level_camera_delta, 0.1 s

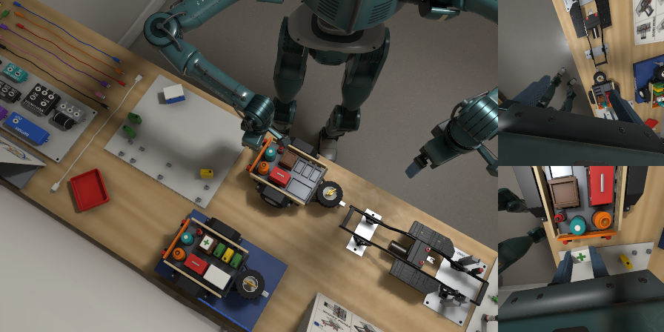R 20 1191 474, 0 100 1, -42 1 -91, 31. L 394 903 316, 0 100 0, -89 0 -46, 110. Base. Camera 2172, 0 95 32, 100 0 0

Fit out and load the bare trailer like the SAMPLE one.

R552494479500508500469 L500500500 B500500500
